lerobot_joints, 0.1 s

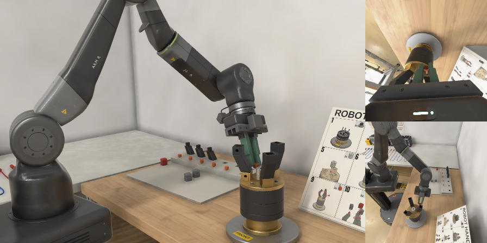R joints 24 43 89 -32 56 94, 454 -348 158, -23 -38 -90, 97 -17 -17, 13. Torso joints 529. Base. Camera -393 -896 466, 72 67 -19, 67 -74 -4
{"j1.pos": 24.5, "j2.pos": 42.5, "j3.pos": 89.1, "j4.pos": -32.1, "j5.pos": 56.0, "j6.pos": 93.6, "grip.pos": 12, "t1.pos": 528.8, "forward.pos": 0.0, "left.pos": 0.0, "turn_left.pos": 0.0}

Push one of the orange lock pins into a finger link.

{"j1.pos": 24.8, "j2.pos": 43.1, "j3.pos": 89.6, "j4.pos": -33.2, "j5.pos": 55.2, "j6.pos": 94.2, "grip.pos": 0, "t1.pos": 528.9, "forward.pos": -0.1, "left.pos": -0.1, "turn_left.pos": 0.0}
